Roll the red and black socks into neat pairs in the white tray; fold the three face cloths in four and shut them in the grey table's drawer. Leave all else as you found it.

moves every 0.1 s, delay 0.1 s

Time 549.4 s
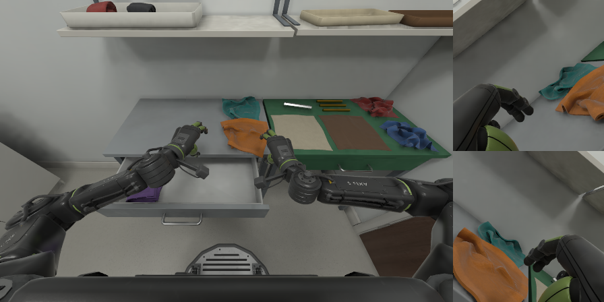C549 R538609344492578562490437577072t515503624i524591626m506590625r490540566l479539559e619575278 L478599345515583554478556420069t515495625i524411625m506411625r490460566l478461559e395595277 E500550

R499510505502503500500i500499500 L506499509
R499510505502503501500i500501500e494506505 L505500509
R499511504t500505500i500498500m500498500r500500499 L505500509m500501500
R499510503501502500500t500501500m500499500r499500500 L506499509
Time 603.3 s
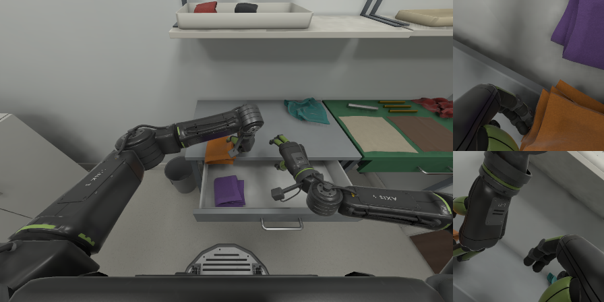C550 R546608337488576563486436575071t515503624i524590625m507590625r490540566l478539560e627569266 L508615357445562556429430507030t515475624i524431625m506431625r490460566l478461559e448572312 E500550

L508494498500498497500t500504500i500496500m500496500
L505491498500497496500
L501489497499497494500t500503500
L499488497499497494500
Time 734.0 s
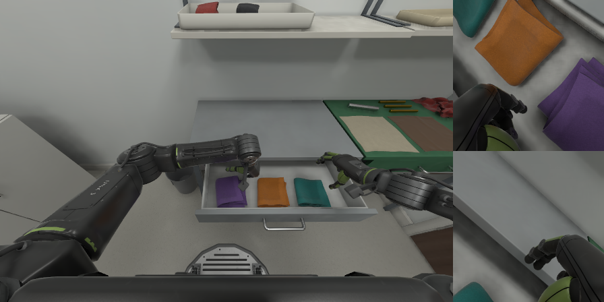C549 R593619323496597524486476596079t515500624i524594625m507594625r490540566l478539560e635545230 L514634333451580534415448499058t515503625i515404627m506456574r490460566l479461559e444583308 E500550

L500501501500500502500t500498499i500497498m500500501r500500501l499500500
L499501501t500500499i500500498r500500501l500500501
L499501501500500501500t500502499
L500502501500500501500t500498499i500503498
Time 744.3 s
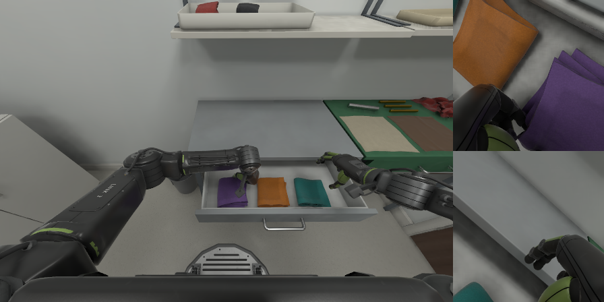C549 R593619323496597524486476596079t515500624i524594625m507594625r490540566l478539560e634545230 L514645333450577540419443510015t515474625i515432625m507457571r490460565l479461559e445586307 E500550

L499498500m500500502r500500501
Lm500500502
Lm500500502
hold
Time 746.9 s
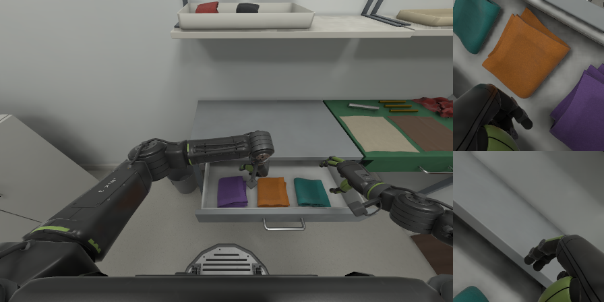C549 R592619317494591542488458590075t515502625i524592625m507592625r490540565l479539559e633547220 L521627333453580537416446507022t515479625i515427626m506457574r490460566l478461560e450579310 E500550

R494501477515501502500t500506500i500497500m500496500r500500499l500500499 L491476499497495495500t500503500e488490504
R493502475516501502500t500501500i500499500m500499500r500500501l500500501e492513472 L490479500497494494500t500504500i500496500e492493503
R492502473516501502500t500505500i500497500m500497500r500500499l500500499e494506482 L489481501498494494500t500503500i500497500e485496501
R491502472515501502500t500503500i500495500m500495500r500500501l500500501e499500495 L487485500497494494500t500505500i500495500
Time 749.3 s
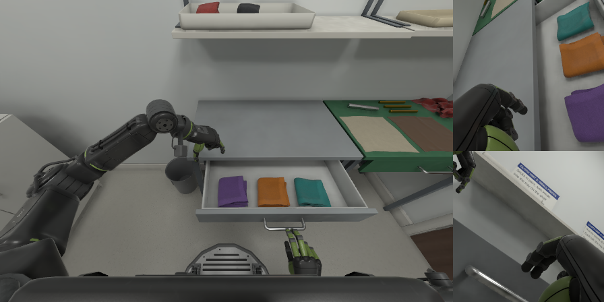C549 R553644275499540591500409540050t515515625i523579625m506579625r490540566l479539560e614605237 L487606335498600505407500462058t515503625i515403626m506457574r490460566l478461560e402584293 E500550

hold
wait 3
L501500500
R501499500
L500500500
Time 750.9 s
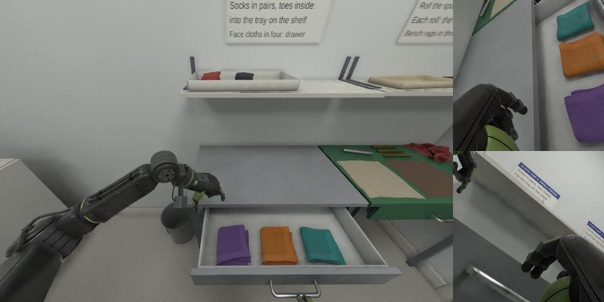C529 R554652271499541591500409541050t515515625i523579625m506579625r490540566l479539560e615613234 L487614331498600505407500462058t515503625i515403626m506457574r490460566l478461560e402592289 E500529

hold
hold
hold
hold
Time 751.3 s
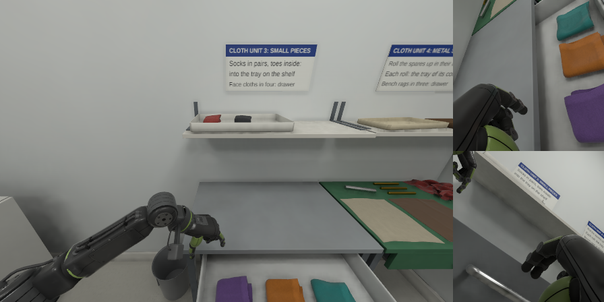C522 R554655271499541591500409541050t515515625i523579625m506579625r490540566l479539560e615615233 L487617331498600505407500462058t515503625i515403626m506457574r490460566l478461560e402594289 E500522

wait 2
E500504
E500524
E500553
E500578
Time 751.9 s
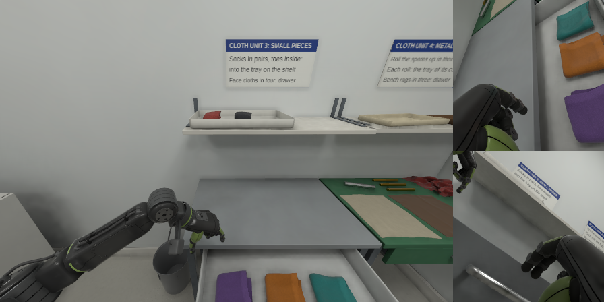C526 R554653271499541591500409541050t515515625i523579625m506579625r490540566l479539560e615614234 L487615331498600505407500462058t515503625i515403626m506457574r490460566l478461560e402593289 E500527

E500586
E500570
hold
hold
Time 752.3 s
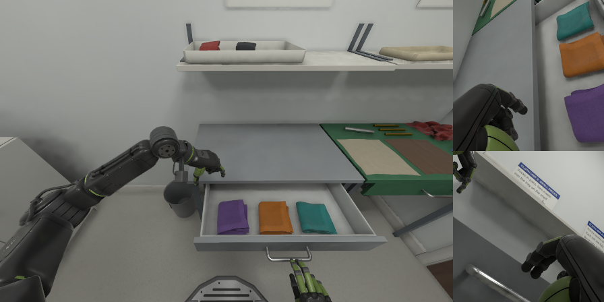C544 R554646274499541591500409541050t515515625i523579625m506579625r490540566l479539560e615607236 L487608334498600505407500462058t515503625i515403626m506457574r490460566l478461560e402586292 E500545

hold
hold
hold
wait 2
R499501504t500503500i500499500m500499500
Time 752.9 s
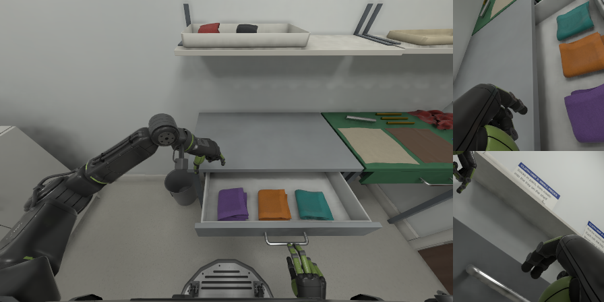C546 R554645274499541591500409541050t515515625i523579625m506579625r490540566l479539560e615606236 L487608334498600505407500462058t515503625i515403626m506457574r490460566l478461560e402585292 E500546

R499502508t501508499i500497500m500497500r500500498l500500498e500500498
R500503510t500503500i500499500m500499500r500500499l501500500e500500496
R500503509t500507499i500496499m500496499r500500499l500500499e500500497
R500503509t499500500i500499500m500499500r500500501l500500501e500500498
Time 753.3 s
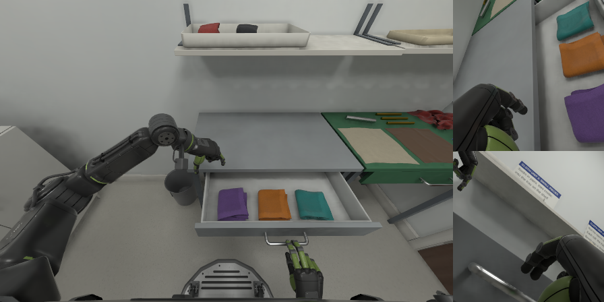C546 R553647278499541591500409541042t515520624i523577625m506577625r490540565l479539559e615606235 L487608334498600505407500462058t515503625i515403626m506457574r490460566l478461560e402585292 E500546

R499502509t500505500i500497500m500497500r500500499l500500499e500500497
R500502509t500499500i500500501m500500501r500500501l500500501e499501497
R500502508t500505500i500497500m500498500r500501500l501500500e499501498
R500501505t500499500i500497500m500497500r500500501l500500501
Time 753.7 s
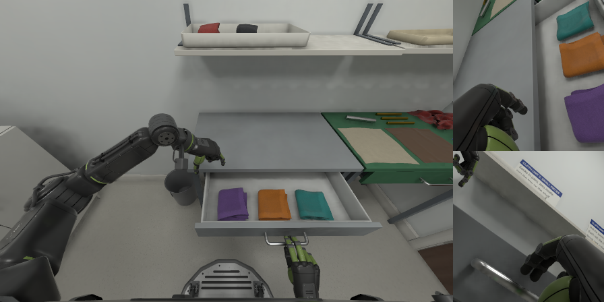C546 R554648282499541591500409541038t515522624i523575626m506575625r490540565l479539559e615606234 L487608334498600505407500462058t515503625i515403626m506457574r490460566l478461560e402585292 E500546

Rt500504499
Rt500498500
hold
Rt500502501i500495500m500495500
hold
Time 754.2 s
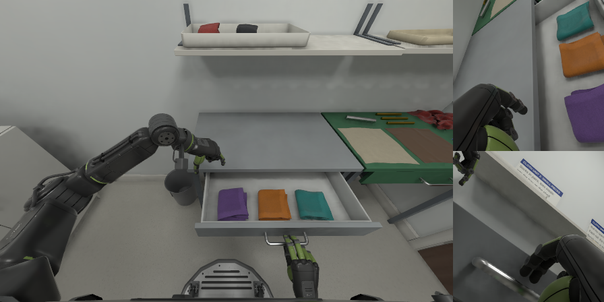C546 R553648282499541591500409541031t515524624i523570625m506570625r490540566l478539560e615606235 L487608334498600505407500462058t515503625i515403626m506457574r490460566l478461560e402585292 E500546

Ri500495500m500495500
Rt500505500i500495500m500495500
Rt500505500i500495500m500495500
Rt500505500i500495500m500495500
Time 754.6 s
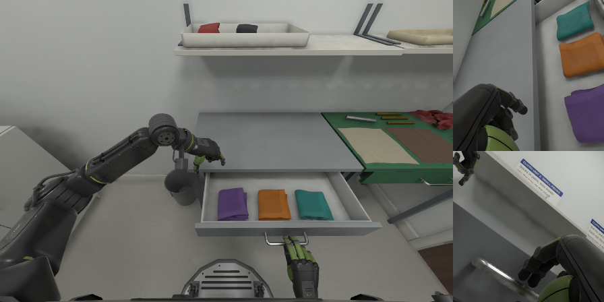C546 R553648282499541591500409541019t515530625i523564625m506563625r490540566l478539560e615606235 L487608334498600505407500462058t515503625i515403626m506457574r490460566l478461560e402585292 E500546

Rt500505500i500495500m500495500
Rt500505500i500495500m500495500
Rt500505500i500495500m500495500
Rt500505500i500495500m500495500
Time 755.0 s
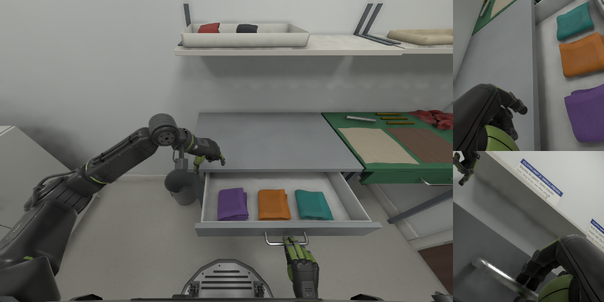C546 R554648282499541591500409541009t515534625i523559626m506558625r490540566l478539560e615606235 L487608334498600505407500462058t515503625i515403626m506457574r490460566l478461560e402585292 E500546

Rt499500500i500494500m500495500
Rt500503499i500499499m500499499
Rt501515495i499494497m499494497r500500499l501500499
Rt503528489i497489495m499489494r500500497l501500497
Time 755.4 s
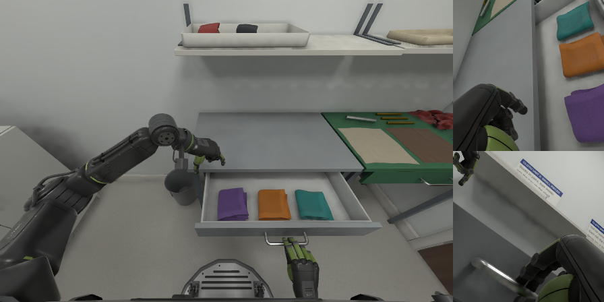C546 R554648282499541591500409541007t515535625i524556625m506557625r490540566l478539559e615606235 L487608334498600505407500462058t515503625i515403626m506457574r490460566l478461560e402585292 E500546

Rt504534483i497484493m499484491
Ri497484493r500500497
Rt504532484i497484493r500500497l501501497
hold
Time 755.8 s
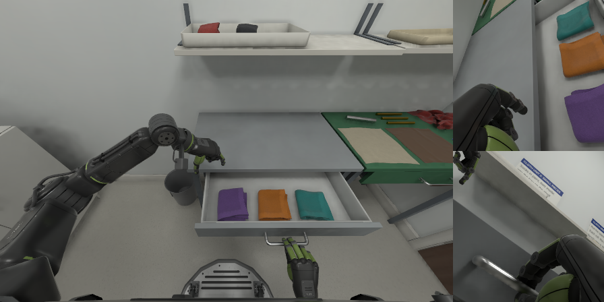C546 R554649282499541591500409541002t516538624i525555625m510555625r490540562l479539555e614606234 L487608334498600505407500462058t515503625i515403626m506457574r490460566l478461560e402585292 E500546

Rr500500497
Rr500500497l500500498
hold
L499499499
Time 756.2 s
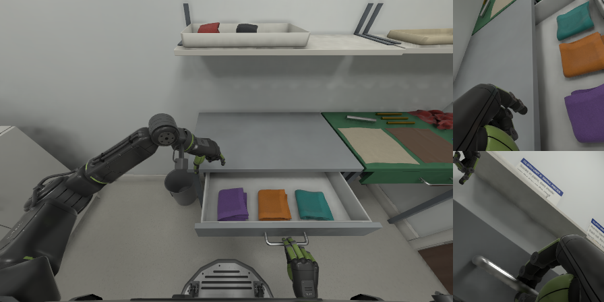C546 R554649282499541591500409541002t516538624i525555625m509555625r490540558l479540553e614606234 L487608334498600505407500462058t515503625i515403626m506457574r490460566l478461560e402585292 E500546

Rm496485492r500501498l500501498 L499499498
hold
L499499499
Rt504531484r499501499l500501499
hold
R498498498
R498498500m496485491r500502499
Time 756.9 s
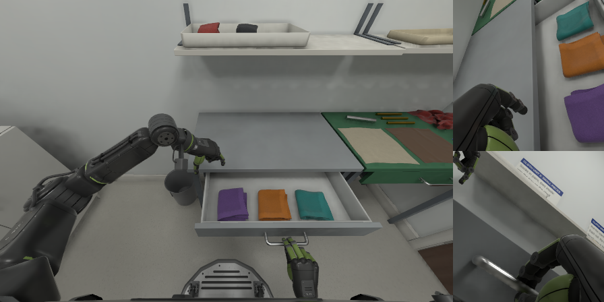C546 R553649283499541591500409541001t516539624i525555625m509555625r490541556l478541551e614607234 L487608334498600505407500462058t515503625i515403626m506457574r490460566l478461560e402585291 E500546

R499498502
R499497504
R499496505t505529485m503490494
R499495507t505528486i497490495m503494497
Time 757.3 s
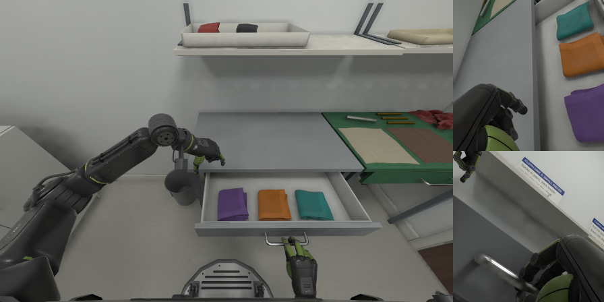C546 R553650285499541591499409541000t516541622i523549623m504547620r490543556l478541551e614607235 L487608334498600505407500462058t515503625i515403626m506457574r490460566l478461560e402585292 E500546

R499495511
R499494516t503528486m501496498
R499494519i497491496
R500494523
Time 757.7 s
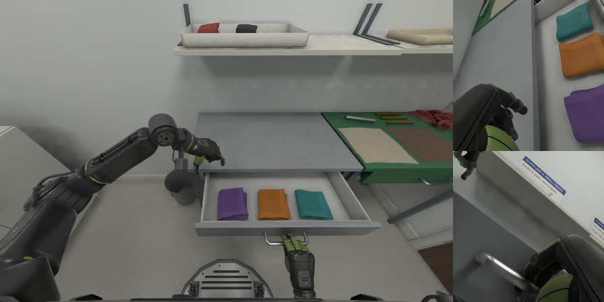C546 R553650290499541591499409541000t516542622i523548622m506545620r490543556l478541551e614607237 L487607334498600505407500462058t515503625i515403626m506457574r490460566l478461560e402585292 E500546

R500494525
R500494526
R500494525
R500493525m500496497
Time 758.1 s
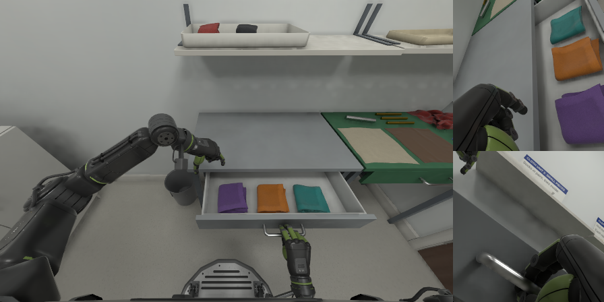C546 R553650297499541591499409541000t515542622i523548622m506545620r490543556l478541551e614607240 L487607334498600505407500462058t515503625i515403626m506457574r490460566l478461560e402585292 E500546

R500493525
R500494525
R499494521t503529486m498496498
hold
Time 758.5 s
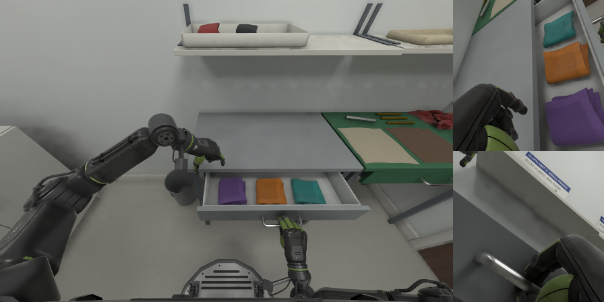C546 R553650305499541591499409541000t516541622i523548622m506545620r490543556l478541551e613607243 L487607334498600505407500462058t515503625i515403626m506457574r490460566l478461560e402585292 E500546

hold
hold
R500496507
R500498509
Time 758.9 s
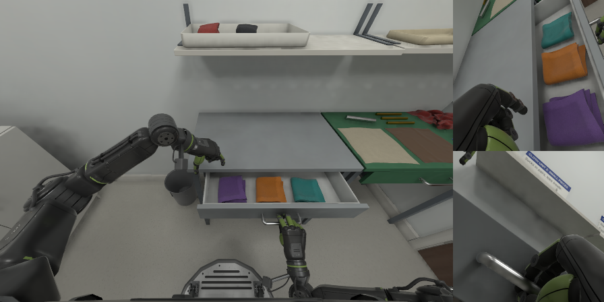C546 R553650305499541591500409541000t515542622i523548622m504544620r490543556l478541551e613607243 L487607334498600505407500462058t515503625i515403626m506457574r490460566l478461560e402585292 E500546

R500499512
R500499515
R500498518
R500498521
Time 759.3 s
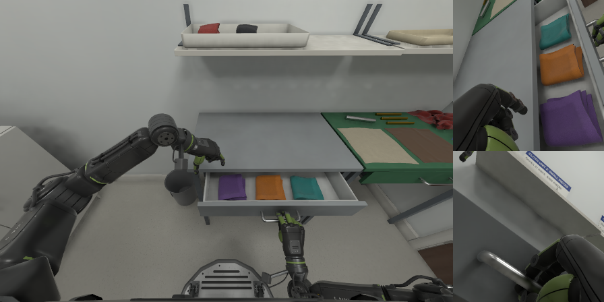C546 R553650309499540592500408540000t514543622i523548623m504545620r490543556l478541551e613607245 L487607334498600505407500462058t515503625i515403626m506457574r490460566l478461560e402585292 E500546

R500498524
R500498525e498499513
R500497525
R500497525
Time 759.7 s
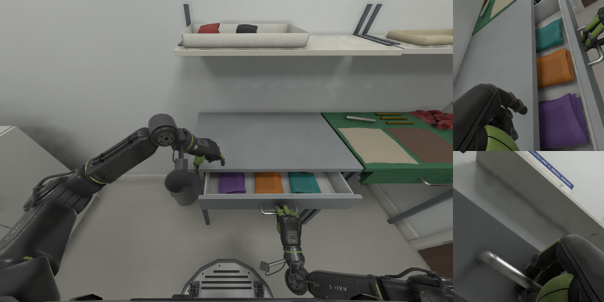C546 R553651316499541591500409541000t514544622i523548623m504545620r490543556l478541551e612607248 L487608334498600505407500462058t515503625i515403626m506457574r490460566l478461560e402585292 E500546

R500497525
R500497525
R500497524
R500497525
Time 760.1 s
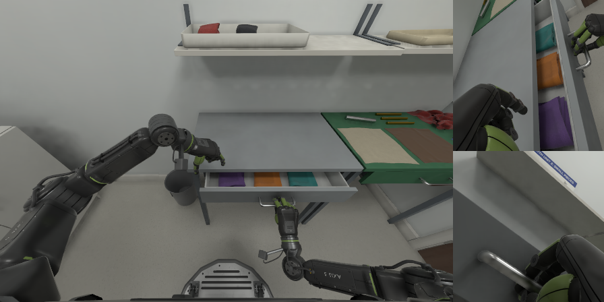C546 R553651324499541591500409541000t514544622i523548623m504545620r490543556l478541551e611608251 L487608334498600505407500462058t515503625i515403626m506457574r490460566l478461560e402585292 E500546

R500497524
R500497523
R500497520
R500497518
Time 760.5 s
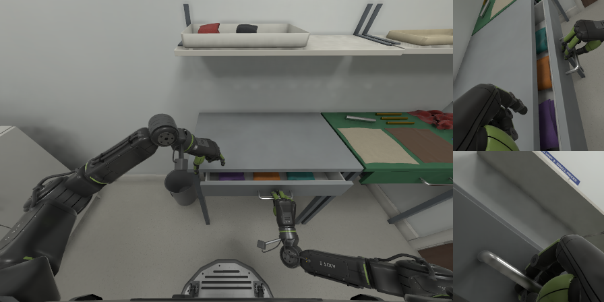C546 R553651331499541591500409541000t514544622i523548623m504545620r490543556l478541551e609608254 L487608334498600505407500462058t515503625i515403626m506457574r490460566l478461560e402585292 E500546

R500497513
hold
hold
hold
R500497509
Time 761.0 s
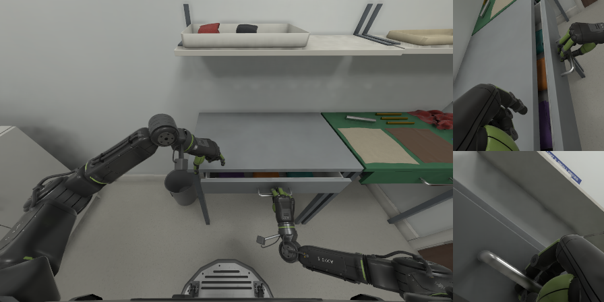C546 R553651333499541591500409541000t514544622i523548623m504545620r490543556l478541551e609608255 L487608334498600505407500462058t515503625i515403626m506457574r490460566l478461560e402585292 E500546

R500498513
R500498517
R500498519
R500498520
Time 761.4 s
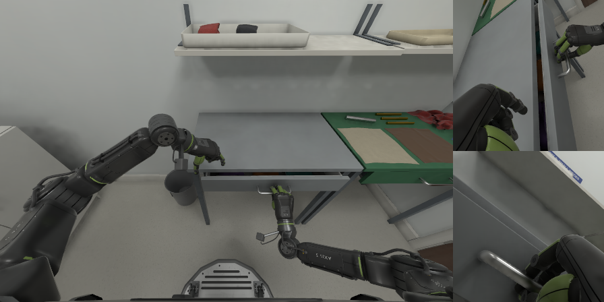C546 R553651338499540591500409540000t514544622i523548623m504545620r490543556l478541551e608609257 L487608334498600505407500462058t515503625i515403626m506457574r490460566l478461560e402585292 E500546

R500498519
R500498517
R500498515e497499510
R500498514
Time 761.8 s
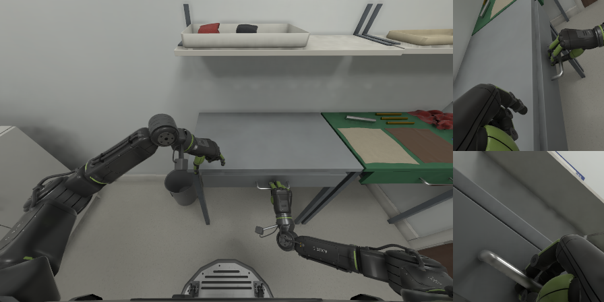C546 R553651343499540591500409540000t514544622i523548623m504545620r490543556l478541551e607609259 L487608334498600505407500462058t515503625i515403626m506457574r490460566l478461560e402585292 E500546

R500498512
R500498511
R500498510
R500498510
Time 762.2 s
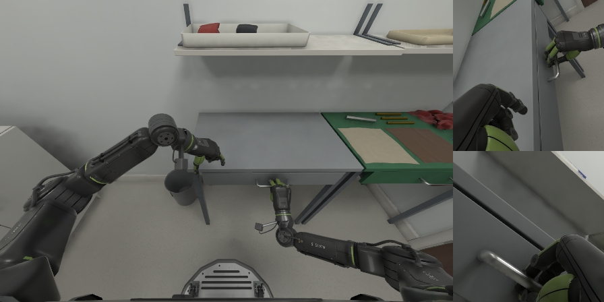C546 R553651345499540591500409540000t514544622i523548623m504545620r490543556l478541551e606609261 L487607334498600505407500462058t515503625i515403626m506457574r490460566l478461560e402585292 E500546

R500498509
R500498508
R500498508
hold
R500498508
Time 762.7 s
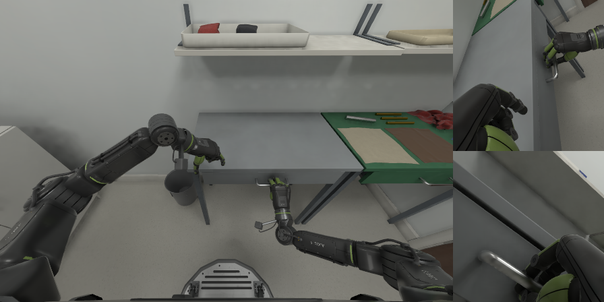C546 R553651346499540591500409540000t514544622i522547622m504545620r490543556l478541551e606609262 L487607334498600505407500462058t515503625i515403626m506457574r490460566l478461560e402585292 E500546

hold
hold
R500498510
R500498511
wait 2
R501498507t505526487
R501498504t504518492i499497499m501499499r500499502l500499501
R501497501t502503499i501505502m502506503r500498506l501499503
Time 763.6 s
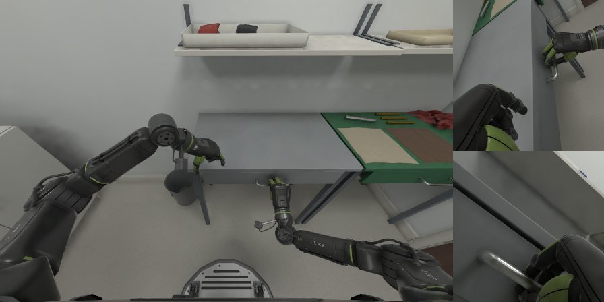C546 R553651346499541591500409541000t514544622i522547622m504546620r490543556l478541551e606609261 L487607334498600505407500462058t515503625i515403626m506457574r490460566l478461560e402585292 E500546

R500497499t501490502i502512503m502514505r500499506l501498507
R500497499t501489502i502512503m501514504r500498508l500499505
R500498498t501488502i501513503m501512503r500499505l500499503
R501498498i501514503m501512503r500499503l500500502
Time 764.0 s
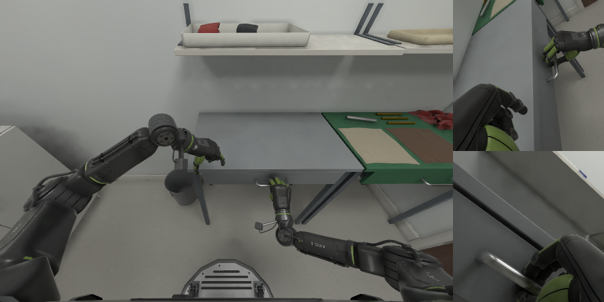C546 R553650345499541591500409541004t515535624i523553623m506555623r490540564l478539557e606609260 L487608334498600505407500462058t515503625i515403626m506457574r490460566l478461560e402585292 E500546

R501498498t500495500i501516502m501513502r500500501
R500498498i500515502m501512502r500500501l500500502
R500498498t500496500i500515502m500512502
R500499499i500513501m500510501
